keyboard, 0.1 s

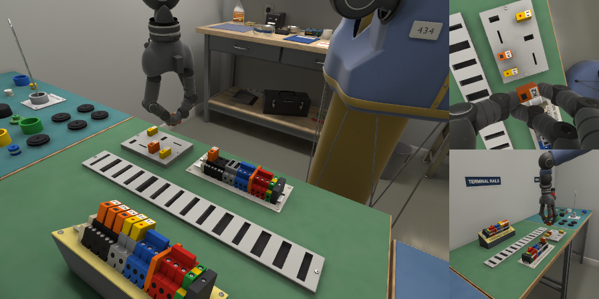R -106 278 545, 3 100 8, 78 -7 62, 3, tips 0 -16 174, 15 26 180, -15 -8 169. Camera 418, 3 56 83, 100 -5 0

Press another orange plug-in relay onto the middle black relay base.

> d20 s9 x3
